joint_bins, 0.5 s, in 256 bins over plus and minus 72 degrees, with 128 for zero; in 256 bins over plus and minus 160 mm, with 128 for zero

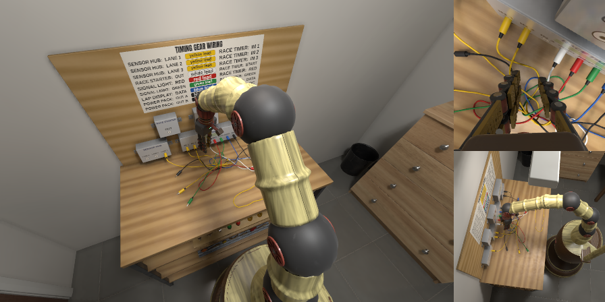R joints -1 15 25 82 4 51 -32, 672 28 118, 11 6 -99, 51 -86 1, 29. Torso joints 68. Base. Head -22 48. Camera 51 162 778, 62 -25 -74, -37 -93 0

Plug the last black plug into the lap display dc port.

116 131 127 125 126 137 70 55 128 128 128 128 128 128
